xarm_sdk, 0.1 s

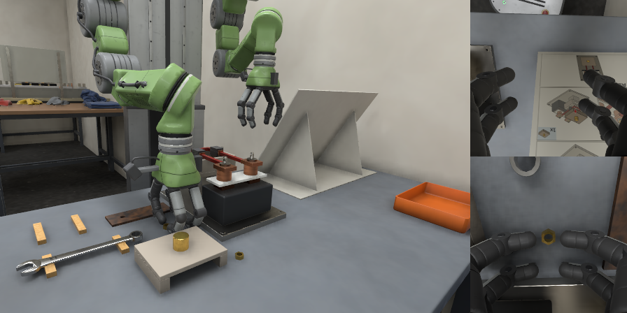R 458 -122 -1, 0 0 -100, -98 -20 0, 21, tips 18 -19 130, 18 19 130, -18 18 130, -18 -19 130. L 259 179 169, 0 0 -100, -21 98 0, 71, tips 18 44 147, 18 -43 146, -18 -44 147, -18 44 146. Base. Camera 948 -262 271, -86 45 -25, 46 89 5
right.set_servo_cartesian([457.7, -122.3, -0.9, 179.8, 0.1, -78.5])
right.set_gripper_position(143)
right.move_thumb(18.3, -18.6, 130.4)
right.move_index(18.4, 18.6, 130.3)
right.move_middle(-18.4, 18.0, 130.5)
right.move_ring(-18.4, -18.7, 130.2)
left.set_servo_cartesian([259.5, 178.6, 169.4, -179.9, 0.0, -167.9])
left.set_gripper_position(480)
left.move_thumb(18.4, 43.8, 146.6)
left.move_index(18.4, -43.5, 146.5)
left.move_middle(-18.4, -43.8, 146.5)
left.move_ring(-18.4, 43.6, 146.5)
base.move(0.0, 0.0, 0.0)

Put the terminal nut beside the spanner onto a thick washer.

right.set_servo_cartesian([458.6, -122.2, -1.5, 180.0, 0.1, -78.5])
right.set_gripper_position(145)
right.move_thumb(18.3, -18.9, 130.9)
right.move_index(18.4, 19.3, 130.6)
right.move_middle(-18.4, 17.9, 130.1)
right.move_ring(-18.4, -19.0, 130.2)
left.set_servo_cartesian([259.3, 178.6, 169.5, -179.9, -0.1, -167.9])
left.set_gripper_position(485)
left.move_thumb(18.4, 44.0, 146.6)
left.move_index(18.4, -43.7, 146.5)
left.move_middle(-18.4, -43.6, 146.5)
left.move_ring(-18.4, 43.9, 146.5)
base.move(0.1, 0.0, 0.0)
